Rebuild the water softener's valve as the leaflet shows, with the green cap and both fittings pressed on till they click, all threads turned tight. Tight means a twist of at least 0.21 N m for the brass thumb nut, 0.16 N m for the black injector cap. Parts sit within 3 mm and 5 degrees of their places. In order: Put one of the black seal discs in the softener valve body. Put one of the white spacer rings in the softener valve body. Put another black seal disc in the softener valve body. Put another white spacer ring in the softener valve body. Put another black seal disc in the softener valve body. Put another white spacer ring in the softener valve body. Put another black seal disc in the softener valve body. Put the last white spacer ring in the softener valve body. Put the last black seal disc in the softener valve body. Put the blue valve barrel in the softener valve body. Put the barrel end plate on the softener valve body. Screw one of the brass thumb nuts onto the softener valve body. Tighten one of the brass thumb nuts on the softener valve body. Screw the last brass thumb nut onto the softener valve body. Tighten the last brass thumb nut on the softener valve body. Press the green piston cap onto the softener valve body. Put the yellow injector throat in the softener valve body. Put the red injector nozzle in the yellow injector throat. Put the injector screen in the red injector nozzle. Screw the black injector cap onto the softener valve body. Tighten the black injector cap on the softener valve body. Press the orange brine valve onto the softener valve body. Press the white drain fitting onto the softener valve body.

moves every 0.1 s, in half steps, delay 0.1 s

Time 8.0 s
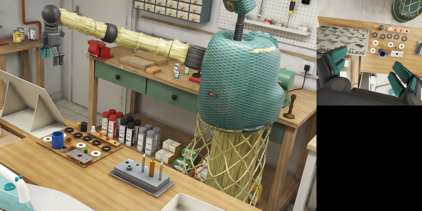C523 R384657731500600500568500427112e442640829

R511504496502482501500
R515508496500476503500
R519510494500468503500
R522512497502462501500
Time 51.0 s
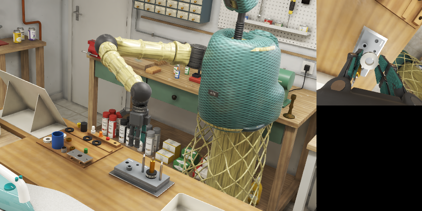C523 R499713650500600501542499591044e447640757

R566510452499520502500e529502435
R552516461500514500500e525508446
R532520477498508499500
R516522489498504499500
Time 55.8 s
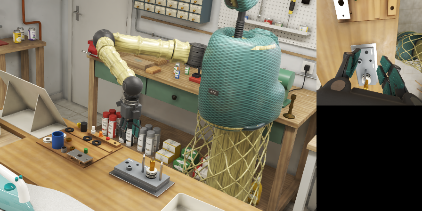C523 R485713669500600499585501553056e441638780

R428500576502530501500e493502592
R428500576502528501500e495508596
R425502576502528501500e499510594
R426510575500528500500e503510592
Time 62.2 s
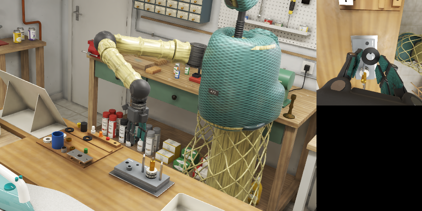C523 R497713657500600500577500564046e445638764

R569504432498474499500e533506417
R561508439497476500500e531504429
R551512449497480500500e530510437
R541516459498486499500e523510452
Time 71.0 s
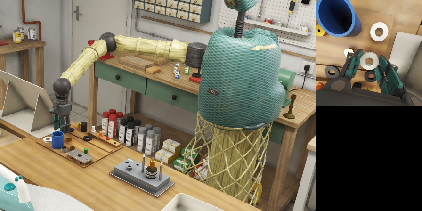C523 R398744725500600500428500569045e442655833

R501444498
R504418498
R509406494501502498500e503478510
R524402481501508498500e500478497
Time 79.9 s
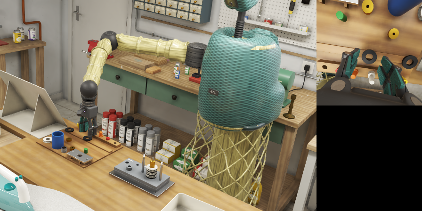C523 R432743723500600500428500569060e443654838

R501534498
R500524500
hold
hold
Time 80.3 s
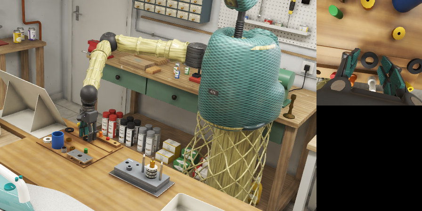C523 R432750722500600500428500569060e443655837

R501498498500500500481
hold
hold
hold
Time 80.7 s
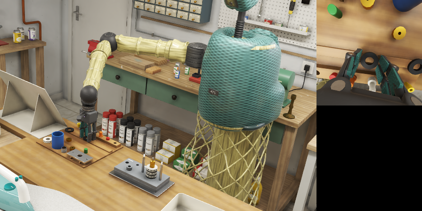C523 R432750722500600500428500569044e443655837

R502496501
R501484498500500500496
R501470498
R501464498e502494507
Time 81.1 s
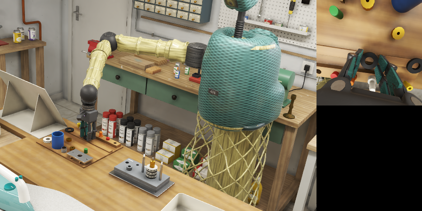C523 R432748722500600500428500569044e443655837

R502468501e502496507
R502482501e502500504
R501494498
R501500498
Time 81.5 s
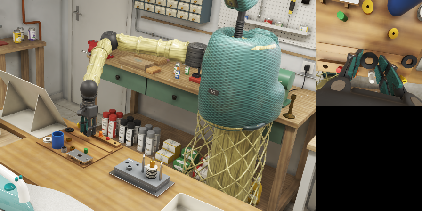C523 R432742723500600500428500569044e443654839

hold
R500494500
R501476498
R501452498
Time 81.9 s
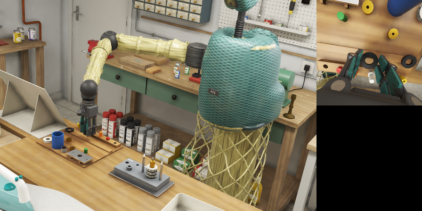C523 R432741723500600500428500569044e443654838

R505424496
R509408492502504501500e502476507
R522406477502512501500e497480490
R541418459501520498500
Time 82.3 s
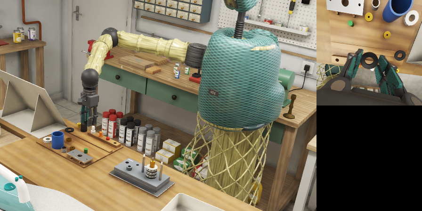C523 R433725721499600499429500571044e444649840

R557440441501526498500
R569464429500532500500
R575478424500534500500e485486421
R576492422500536500500e485492416
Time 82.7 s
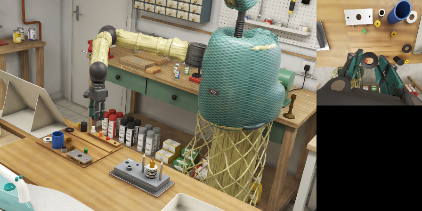C523 R446713708500600500446500584044e441644830

R576498422500536500500e488492413
R576498422498536499500e491492416
R578500423498536499500e495492411
R578500423500536500500e497494408
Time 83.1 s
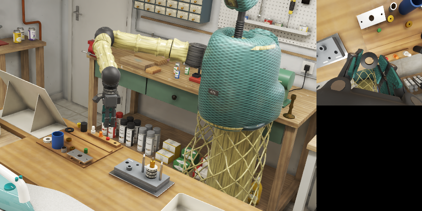C523 R463713692500600500471500596044e439642811

R576500422500536500500e501490406
R576500422500536500500e505496404
R576498422497536500500e511492403
R575498424497536500500e514494405
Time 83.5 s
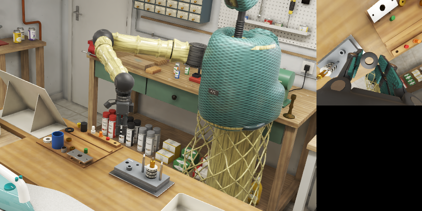C523 R480713675500600501498499600044e439641790

R575498424498536499500e519498402
R576500422500536500500e523496400
R578502423500536500500e527492405
R574502425497536500500e531498406
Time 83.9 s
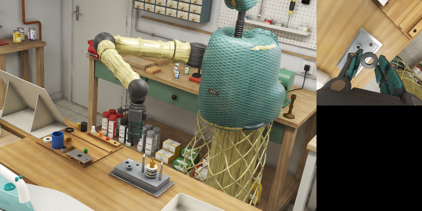C523 R494713660500600501523499597044e443640768

R570504430497534500500e531500416
R564506435498530499500e533502420
R554512445500526500500e529504435
R543516457499520502500e524508448
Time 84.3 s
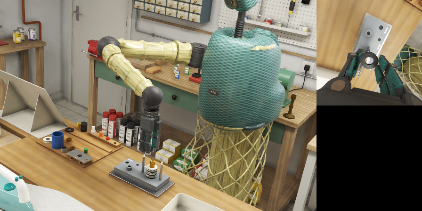C523 R511714643500600500549499587044e451639748

R528520473499512502500
R514522488498506499500
R505514496
R500504500
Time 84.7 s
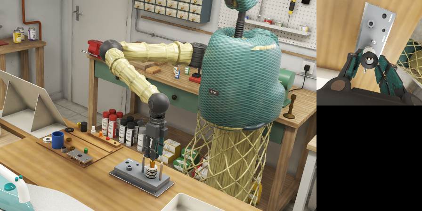C523 R516718638500600500556500583044e455641740

hold
hold
R501514498
R500528500
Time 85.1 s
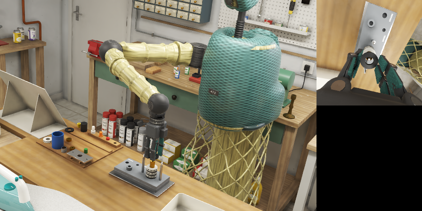C523 R516719638500600500556500583044e455641740

R500532500e500520497
R500530500e500522497
R502532501e501522496
R502532501
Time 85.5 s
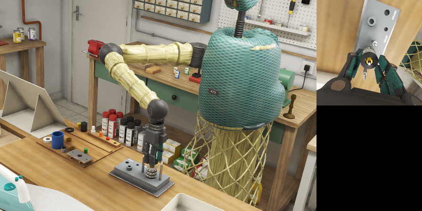C523 R516726638500600500556500583044e455645739

R500528500
R500520500
R500510500
hold
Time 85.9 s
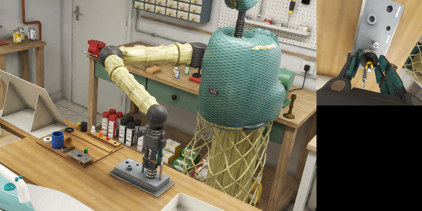C523 R516731638500600500556500583044e455648738

hold
R500502500500500500512
hold
hold
hold
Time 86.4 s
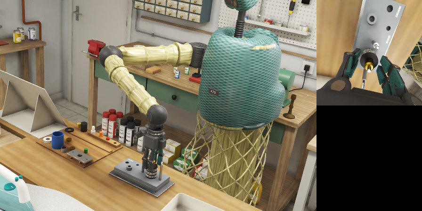C523 R516732638500600500556500583056e455648738

R501484498
R501462498e499480504
R496438502e496470512
R487420510e492464521
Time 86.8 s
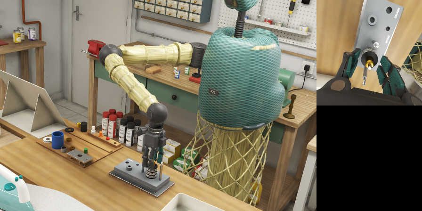C523 R516728638500600500556500583056e455646739

R462426521e483462540
R434456538e473480560
R410480550502500501504e465492579
R403494555e466496585
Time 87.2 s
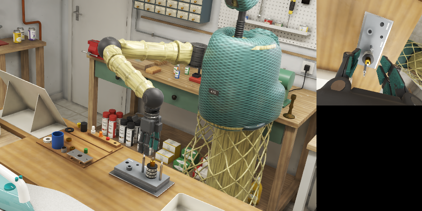C523 R508714642500600500556500583056e451639748

R403498555e469504584
R406498552e473502582
R406500552e477502580
R405500553e480506580
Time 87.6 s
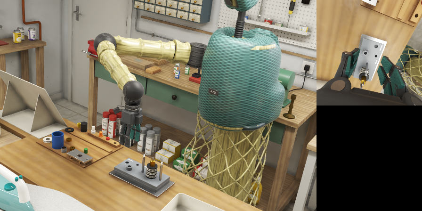C523 R489713653500600500556500583060e444639766

R403498555e483504580
R405498553e486504575
R406500552e490504570
R407502553e492504567
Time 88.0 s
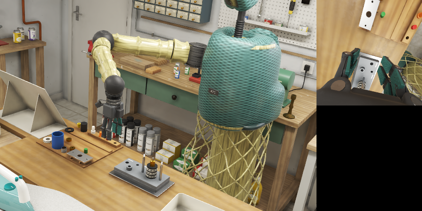C523 R465712666500600500556500583060e440640783

R405498553e495502564
R405498553e496506562
R406500554e498504556
R407500553e499504554
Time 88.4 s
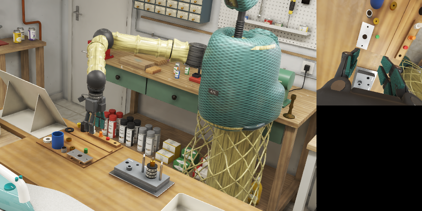C523 R444713678500600500556500583060e439642797

R406500552e501504546
R405500553e502504544
R405500553e501508541
R407500553e500510533
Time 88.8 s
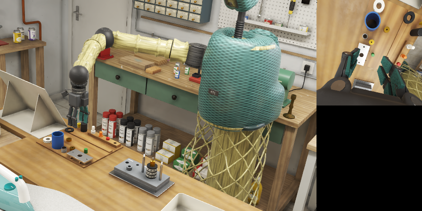C523 R426713688500600500556500583060e439643808

R407508553e501510528
R409516551e502508524
R413532549e501514518
R421550545e500520513
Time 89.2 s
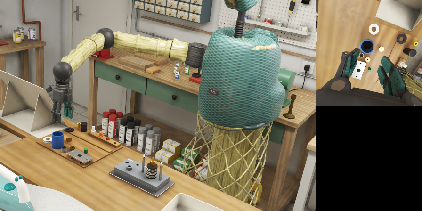C523 R405714699500600500556500583060e439645815

R439568534e499526504
R464582521e498530496
R487584508e497532490
R499574502
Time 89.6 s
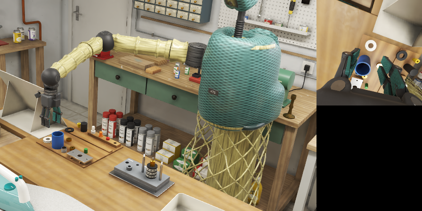C523 R388729708500600500556500583060e439650816

R504556498
R504540498
R501524498500498500500
R501510498
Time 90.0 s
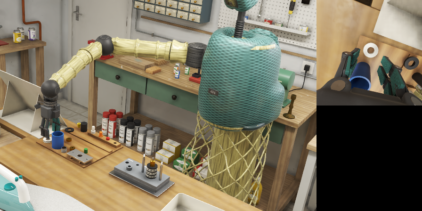C523 R388741709500600500556500583060e438655814

R503502500
hold
hold
hold
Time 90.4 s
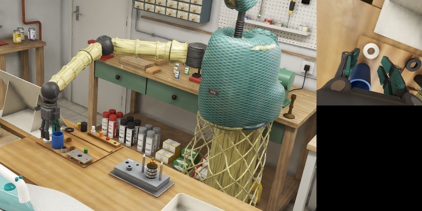C523 R388744709500600500555500583060e438655814

R501518498
R501534498
R501536498e501518496
R503524500e500518497
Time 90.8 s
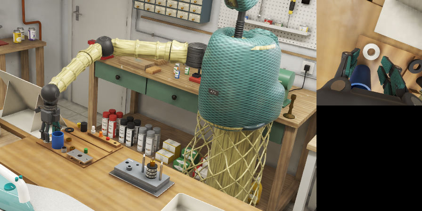C523 R388748709500600500555500583060e438656812

R502512501
hold
hold
R501498498500500500482
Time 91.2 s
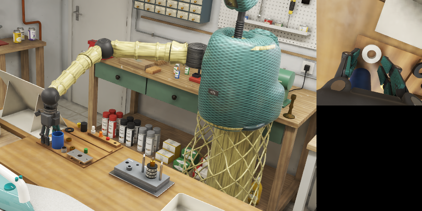C523 R388751709500600500555500583060e438659812

hold
hold
hold
R503498500
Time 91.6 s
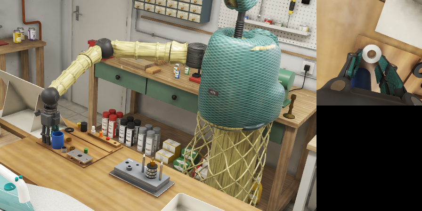C523 R388751708500600500555500583045e438659812

R503484500500500500497
R500468500
R500462500
R503468500
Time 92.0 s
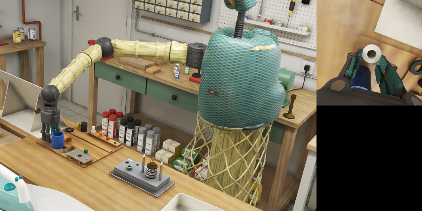C523 R388747709500600500555500583045e438657813

R503482500
hold
hold
R501474498
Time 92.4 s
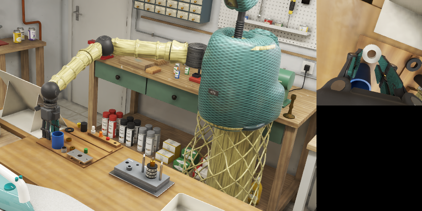C523 R388744709500600500555500583045e438655813

R501446498e500484510
R501420498e502480514
R508410496
R524406485
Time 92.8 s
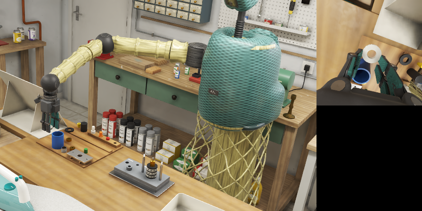C523 R388731709500600500555500583045e439652815

R544410475
R565430464e501478496
R581454453e499486484
R590478448e498488476
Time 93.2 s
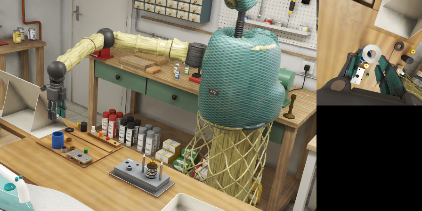C523 R399714703500600500555500583045e439645816

R594490446500502500500e498494473
R595496447e499492469
R594498448e498496463
R594498446e499494459
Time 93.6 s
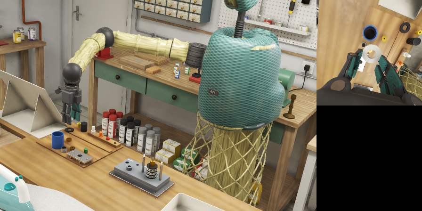C523 R417712693499600500556501583045e439643811

R594500446e499494452
R595500447e500494450
R594498448e501496453
R594500448e501498448
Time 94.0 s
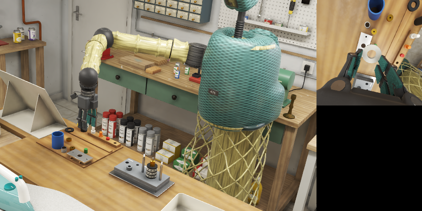C523 R440712680499600500556500583045e438641801

R594500446e503496442
R594500446e505496436
R594498448e507496438
R594498448e509494434
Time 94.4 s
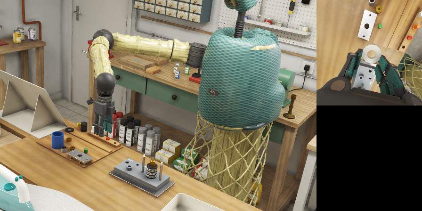C523 R460712668500600500556500583045e439641788

R593500447e512496431
R594500446e515494426
R593500447e518494426
R594498448e521494426
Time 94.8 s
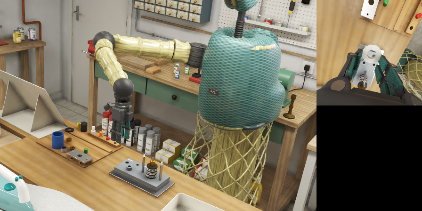C523 R480712657500600500556500583045e442639772

R594498448e525500421
R594500448e527502420
R593502447e529498425
R587506451e532502424
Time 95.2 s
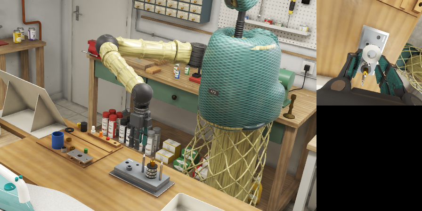C523 R501712646500600500556500583045e448639755

R578508456e533504430
R565512464e529508442
R555516471
R533520483
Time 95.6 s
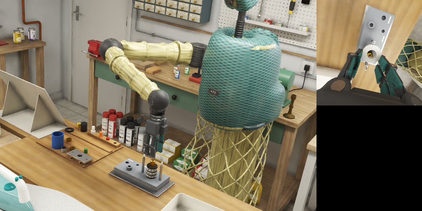C523 R517715637500600501556500583045e455639740

R516522492
R504514498
hold
hold
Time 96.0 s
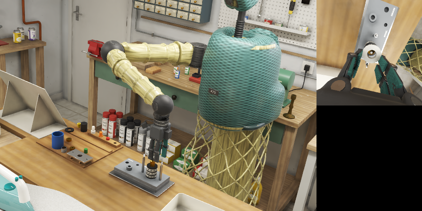C523 R520718635500600500556500583045e457641735

hold
R501514498
R501528498e501520496
R500530500e500524497
R500526500
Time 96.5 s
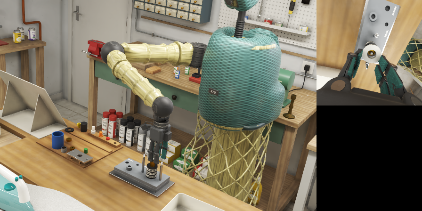C523 R520720635500600500556500583045e457643735

R500524500
R502526501
R500524500
R500518500
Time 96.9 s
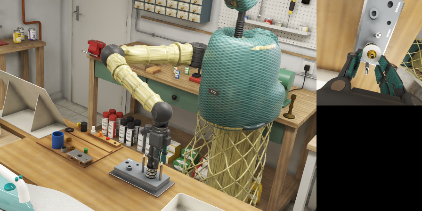C523 R520726635500600500556500583045e457646734

hold
R503502500
hold
hold
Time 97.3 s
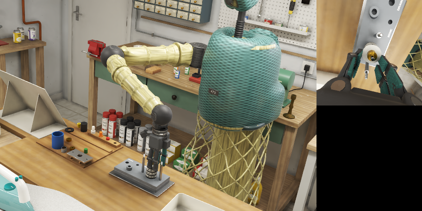C523 R520729635500600500556500583045e457646734

hold
hold
R500500500500500500511
hold
R500500500
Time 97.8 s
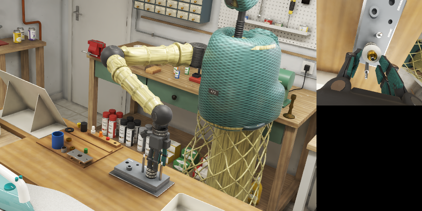C523 R520730635500600500556500583056e457646734

hold
R500488500e499504502
R500464500e497486508
R494442505e494468515
